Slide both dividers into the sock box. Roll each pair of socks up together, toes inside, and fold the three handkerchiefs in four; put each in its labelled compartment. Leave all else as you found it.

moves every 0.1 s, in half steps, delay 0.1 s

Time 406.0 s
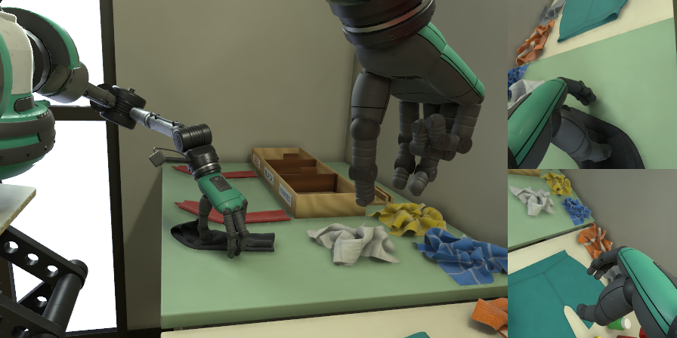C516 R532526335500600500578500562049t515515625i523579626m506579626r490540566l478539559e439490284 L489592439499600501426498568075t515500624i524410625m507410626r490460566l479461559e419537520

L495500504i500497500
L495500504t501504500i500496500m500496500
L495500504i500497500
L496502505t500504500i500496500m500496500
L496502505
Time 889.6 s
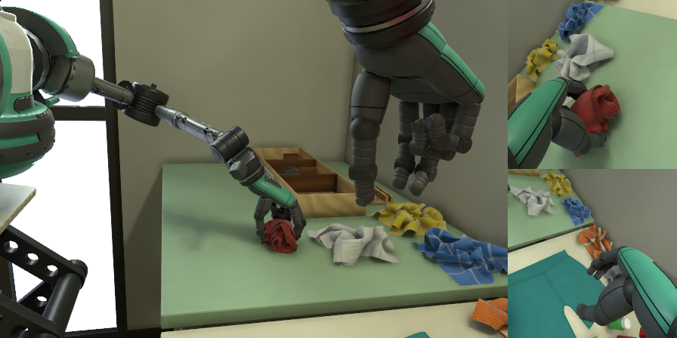C516 R532526335500600500578500562049t515515625i523579626m506579626r490540566l478539559e439490284 L519593449500600500400500497042t515480624i524423625m506422625r490460564l479461558e436533510

hold
Lt500504500
L499498502t500499500
Lt500494500i500503500m500503500l500500499
L500500500t500489499i500505500m500505499r500500497l500500497
Lt500488498i499506499m500506498l501500497
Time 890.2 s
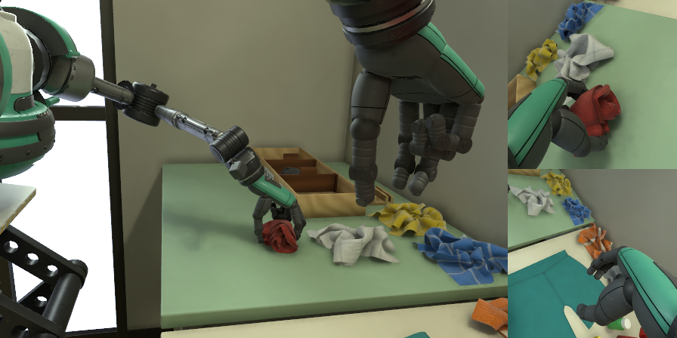C516 R532526335500600500578500562049t515515625i523579626m506579626r490540566l478539559e439490284 L518593449500600500400500497046t515483624i524422625m506422625r490460566l479461559e436533511

Li500505499m500505499r500500497
Lt500497500r500500497l501499498
Lt500501501m500501501l500500498
Lt500502501i500500501r500500497l500500498
Lr499499499l500500499
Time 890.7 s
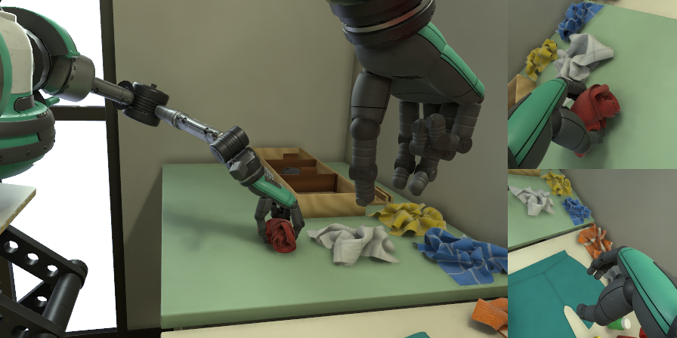C516 R532526335500600500578500562049t515515625i523579626m506579626r490540566l478539559e439490284 L519593449500600500400500497030t515473623i524429624m506429624r490460561l479460555e436533510

Lr499499500l500500501
Li500501500m500501500r500500502
Lt500501500r500500502l500500502
Lr500500502
Lt500502500m500499500r500500502l500500502
Lt500502501m501500500r500500502
Lr500500503l501501503
L500502500t500497500i500502500m500502500l501501502
Lt500492498i500505499m499504499r500500499l500500499
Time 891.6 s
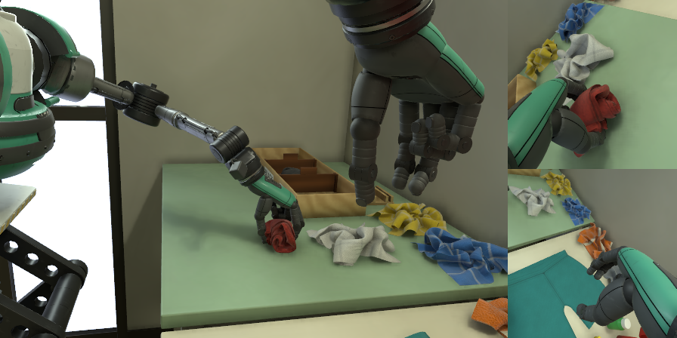C516 R532526335500600500578500562049t515515625i523579626m506579626r490540566l478539559e439490284 L519593449500600500400500497033t515476624i524429625m507429625r490459564l479461558e436533510

L499500502t500494498i500504499r500500497l501500497
Lt500497500m500502500
Li500500501r500500497l500500498
L500500500t500502501m500499501r500499498
Lt500501500m500501500l500499499
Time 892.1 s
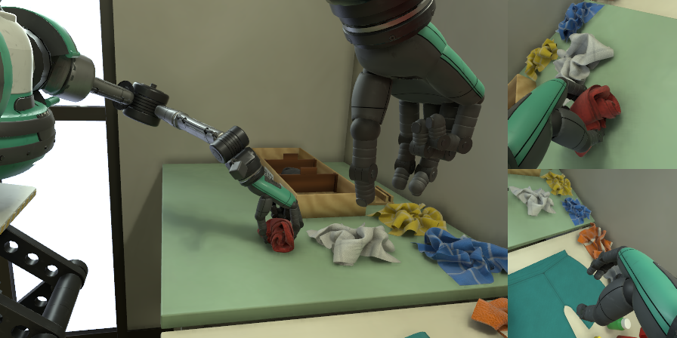C516 R532526335500600500578500562049t515515625i523579626m506579626r490540566l478539559e439490284 L519593449500600500400500497025t515472624i524432625m506432625r490460562l479461556e436533511

Li500501500r500500501l500499501
hold
Lr500501502l500500502
Lr500500502
hold
Lt500495499i500503499m500502499
L498500499t501492499i499504499m500504499r500500497l501500498
Lt501490498i499505499m500505499
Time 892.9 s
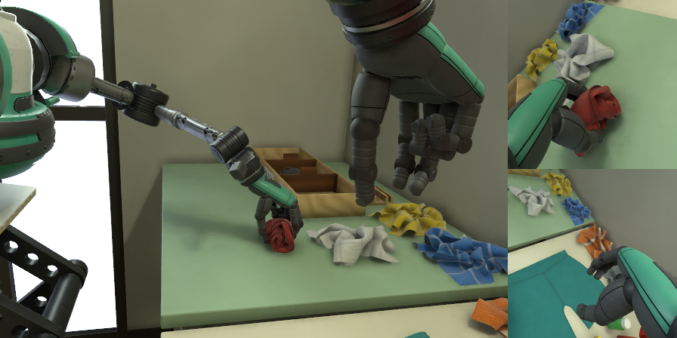C516 R532526335500600500578500562049t515515625i523579626m506579626r490540566l478539559e439490284 L519593449500600500400500497025t515473624i524433625m506433625r490459564l478460558e436533511

L500498500i499504499l501499498
L500492500i500504499r500500497l500500498
L500482503t500497500i500502500l500500498
L499476502t500499500m500501500r500499497l500500498
L499474504t499500500i500501500l500499498
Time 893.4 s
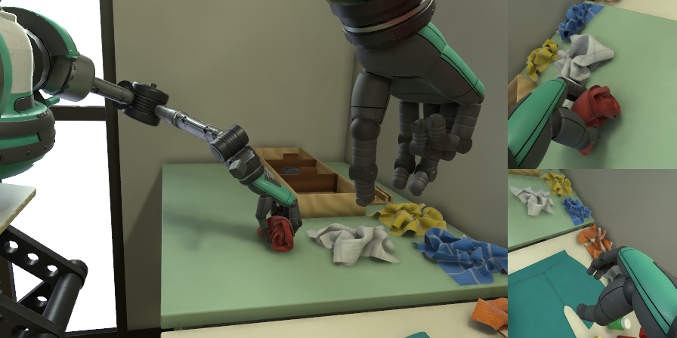C516 R532526335500600500578500562049t515515625i523579626m506579626r490540566l478539559e439490284 L518592449500600500400500497015t516466623i523437625m506436624r490459559l479460554e436532511

L499474502t499500500r499499500l500499500
L500474503t500501500i500501500m500501500r499500502l500500501
L499466504r500500503l500501502
L500454513500496500500t500501500i501500500r500501503l501501502
L501444518500494500500m500500501r500501503l501501503
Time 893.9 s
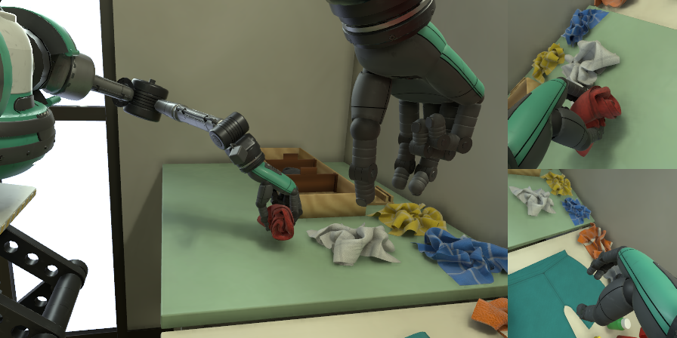C516 R532526335500600500578500562049t515515625i523579626m506579626r490540566l478539559e439490284 L518585450500600500400500497018t516469624i523436625m506436625r490459560l478459554e436530512

L500444520499494502500
L501444518499494502500i499500500r500500502
L500444517500494500500m500500499l500500501e501472508
L500442517502494501500r500500501l500500501
L501444518502494501500r500500501l500500501
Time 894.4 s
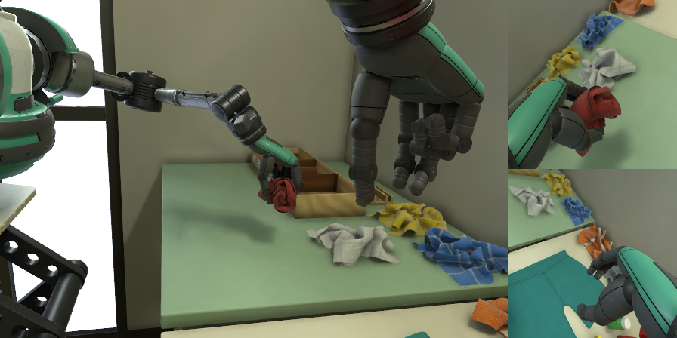C516 R532526335500600500578500562049t515515625i523579626m506579626r490540566l478539559e439490284 L519571454500600500400500492020t515470624i524436625m506435626r490459563l479461557e435525515

L503458512t500500501r500500501
L501480506500498500500
Lr500500501
hold
Lm500501500
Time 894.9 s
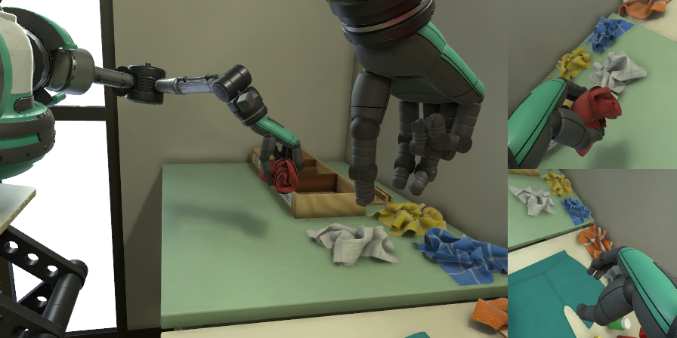C516 R532526335500600500578500562049t515515625i523579626m506579626r490540566l478539559e439490284 L519563457500600500401500489021t515471625i523436625m506435625r490459565l479461558e435521516

hold
Ll500500501
hold
B501500500
B503500500
B505500500
B506501500
B507501500
B509501500
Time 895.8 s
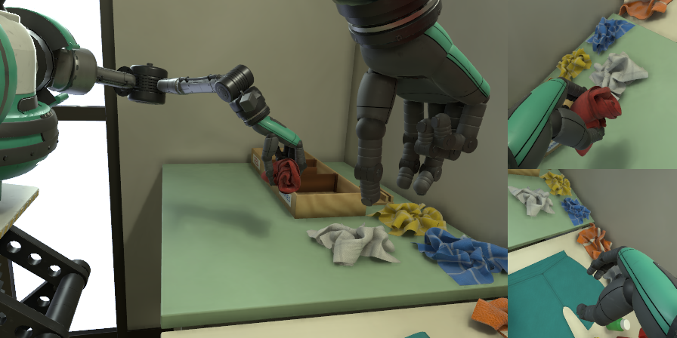C516 R534526335500600500578499562049t515515625i523579626m506579626r490540566l478539559e441490284 L520563457500600500401500489021t515471625i523436625m506435625r490459565l478461559e437521516

B510500500
B511501500
B511501500
B511501500
B511501500
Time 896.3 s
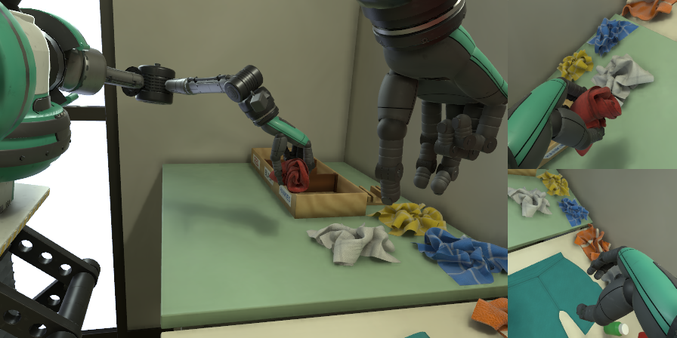C516 R539526336500600500578499562049t515515625i523579626m506579626r490540566l478539559e445490286 L525563459500600500401500489021t515471625i523436625m506435625r490459565l478461559e442521518

B510501500
B509501500
B508500500
B507501500
B505500500
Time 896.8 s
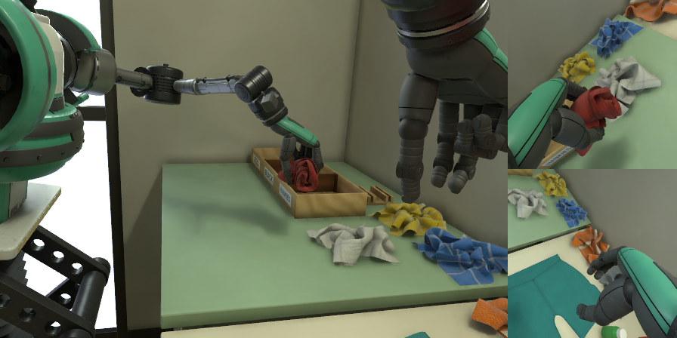C516 R543526338500600500578500562049t515515625i523579626m506579626r490540566l478539559e450490287 L530563460500600500401500489021t515471625i523436625m506435625r490459565l478461559e446521519

hold
hold
hold
hold
hold
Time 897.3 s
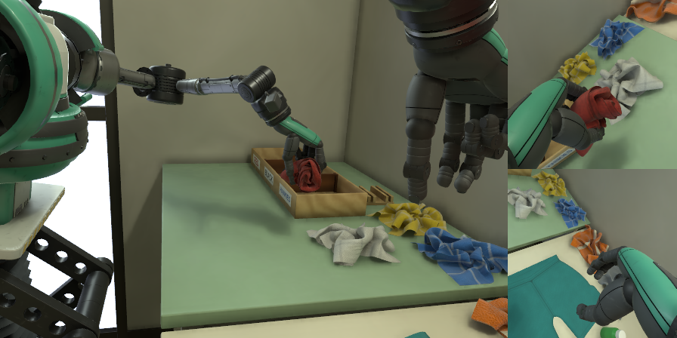C516 R545526338500600500578500562049t515515625i523579626m506579626r490540566l478539559e451490287 L531563460500600500401500489021t515471625i523436625m506435625r490459565l478461559e447521519

hold
hold
hold
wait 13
R500502500 L500498500
R500510500e503512500 L500496500e503506502
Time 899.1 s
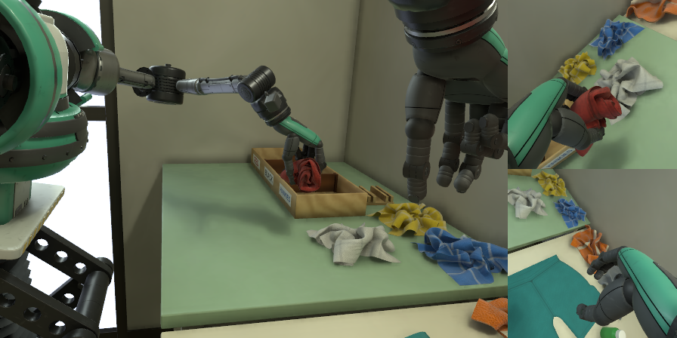C516 R545526338500600500578500562049t515515625i523579626m506579626r490540566l478539559e451490287 L531563460500600500401500489021t515471625i523436625m506435625r490459565l478461559e447521519

R500520500e503524500 Le505512504
R502528501e506540499 Le508522506
R502530501e507548498 L500496500e511524506
R500538500e510558497 Le512530507
R500540500e510564497 Le515532506
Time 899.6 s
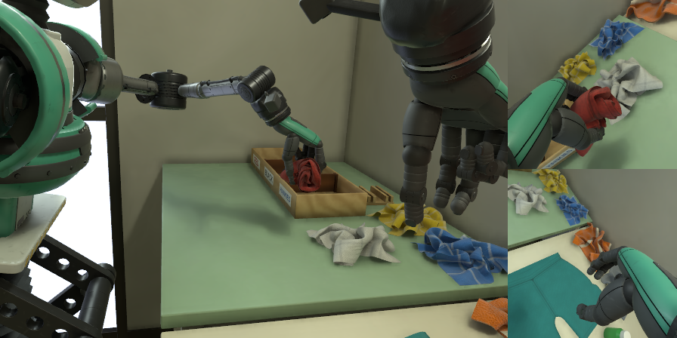C516 R545532338500600500578500562049t515515625i523579626m506579626r490540566l478539559e452497287 L531563460500600500401500489021t515471625i523436625m506435625r490459565l478461559e449525520

R500542500499500502500e511570498 Le517534507
R500540500e511572498 Le518534506
R500536500e510570497 Le516532505
R499532502e508564499 L500498500e515530503
R497526500e508554499 Le515526503
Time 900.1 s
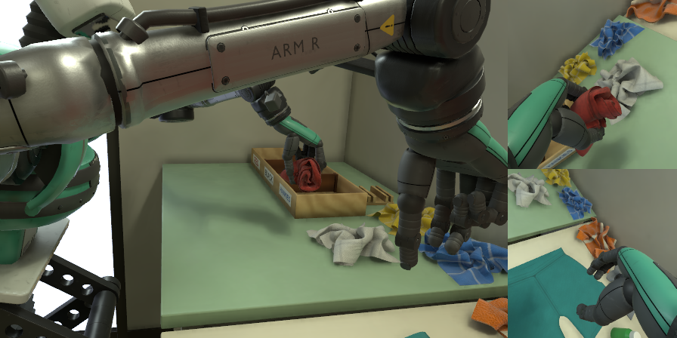C516 R545543338500600500578500562049t515515625i523579626m506579626r490540566l478539559e454514286 L531563460500600500401500489021t515471625i523436625m506435625r490459565l478461559e453533522

R497518500501500498500e507544500 L498502499
R498508499e503528500 L500500500
R497500500
hold
hold
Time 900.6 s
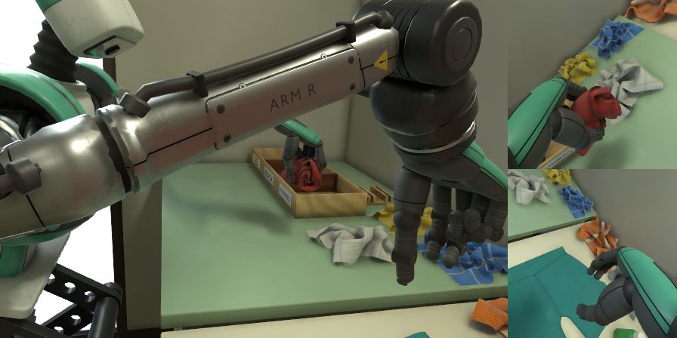C516 R545545338501600501578499562049t515515625i523579626m506579626r490540566l478539559e456524286 L531563460500600500401500489021t515471625i523436625m506435625r490459565l478461559e455537522

hold
hold
L505500534500498500500
L509496569500496500500
L511496590500494500500
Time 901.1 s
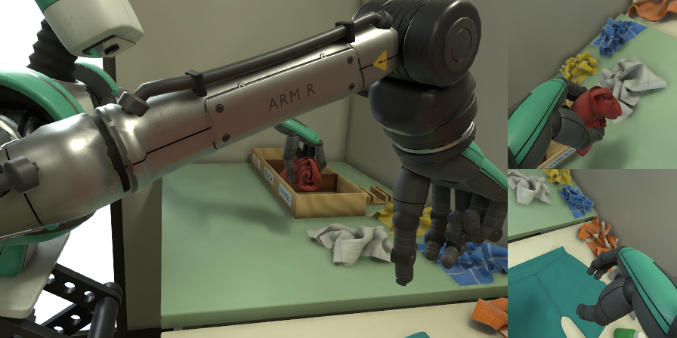C516 R545546338500600501578499562049t515515625i523579626m506579626r490540566l478539559e456524286 L532563464500600500401500488021t515471625i523436625m506435625r490459565l478461559e454537523

L511496590501494498500
L512496588501492498500
L510494587500494497500
L510496587500494497500
L512496588501494498500
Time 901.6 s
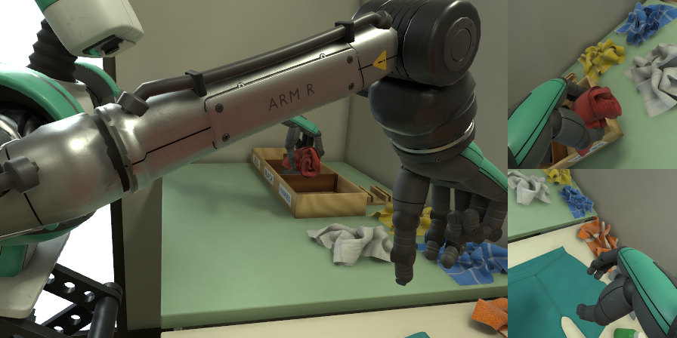C516 R545546338500600501578499562049t515515625i523579626m506579626r490540566l478539559e456524286 L534562486501600500401501483021t515471625i523436625m506435625r490459565l478461559e444537529

L512496588500494500500e473490513
L510496587500494500500e473490513
L503498590501492498500e469492512
L499500589501492498500
L495500591501494498500
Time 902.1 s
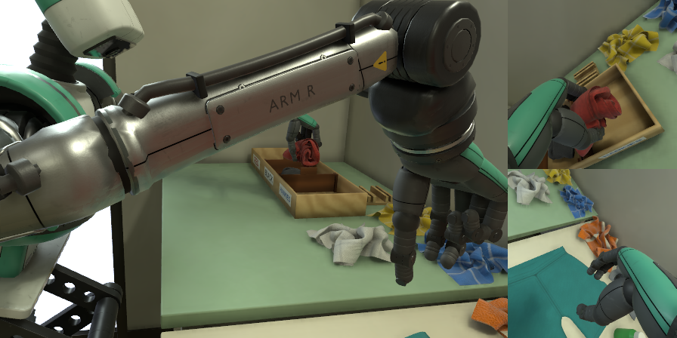C516 R545546338500600501578499562049t515515625i523579626m506579626r490540566l478539559e456524286 L536561508501600501403502477021t515471625i523436625m506435625r490459565l478461559e436536532

L495502591501494498500
L497502592501494498500
L497502592500494497500
L494502592500494497500
L494500592501494498500
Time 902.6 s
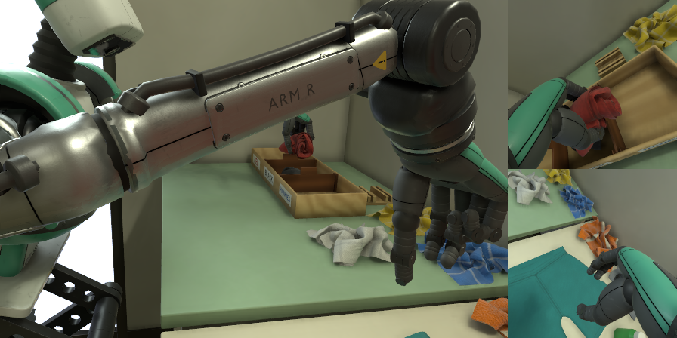C516 R545546338500600500578499562049t515515625i523579626m506579626r490540566l478539559e456524286 L535562531503600501404503473021t515471625i523436625m506435625r490459565l478461559e430535534

L495500591501494498500
L495502591501494498500
L495502591502494497500
L495502591501494498500e503494500
L495502591501494498500
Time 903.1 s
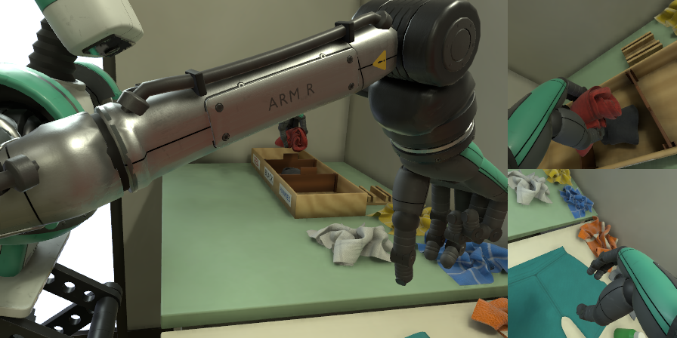C516 R545546338500600500578499562049t515515625i523579626m506579626r490540566l478539559e456524286 L534562554504600501405504468021t515471625i523436625m506435625r490459565l478461559e428535535

L495500591501494498500
L494504582
L492508571501498498500
L491512566502498497500
L490512564
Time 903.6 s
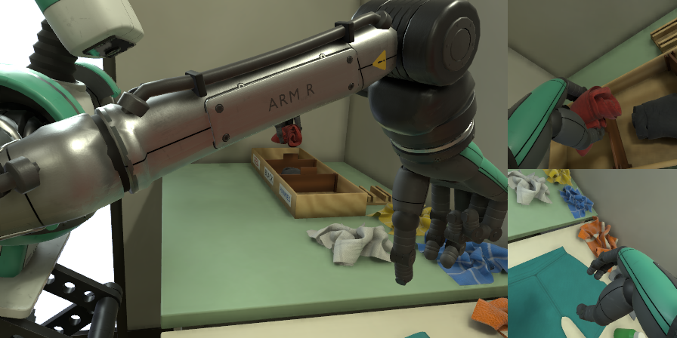C516 R545546338500600500578499562049t515515625i523579626m506579626r490540566l478539559e456524286 L533563575505600501406505465021t515471625i523436625m506435625r490459565l478461559e432534534

L490512564
L491510566501498498500
L493510567
L492508564503498500500
L495506541503498500500
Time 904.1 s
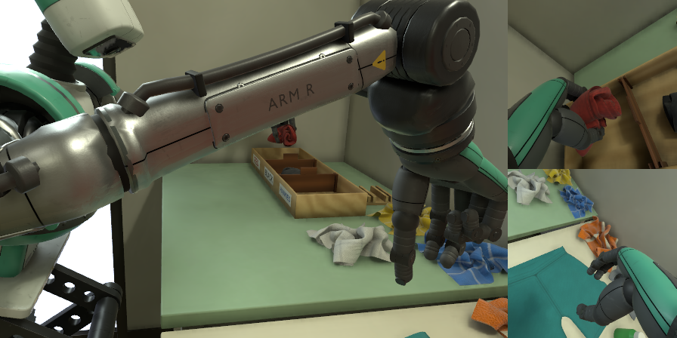C516 R545546338500600500578499562049t515515625i523579626m506579626r490540566l478539559e456524286 L530567591506600502407507464021t515471625i523436625m506435625r490459565l478461559e440534531

hold
hold
R498498499
hold
hold
L500502500
